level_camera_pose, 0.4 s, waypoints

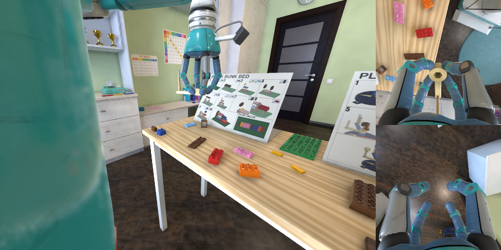R 560 87 -336, 7 100 -6, 93 -9 -36, 42, tips 0 -28 123, 28 0 123, 0 28 123, -28 0 123. L 32 34 355, -1 100 0, 17 0 -99, 23, tips 0 17 123, 18 0 122, 0 -20 123, -19 0 122. Base. Head 55 20. Camera 258, 0 34 94, 100 1 0
R640522166507600494593491464042t500500500i500500500m500500500r500500500 L508508339499600500517500401023t500500500i500500500m500500500r500500500 B500500500 E500500

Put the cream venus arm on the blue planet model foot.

Rt500501500m500501500 L512496317499600500501500400008t500487493i482500491m500519490r518500491 E499500
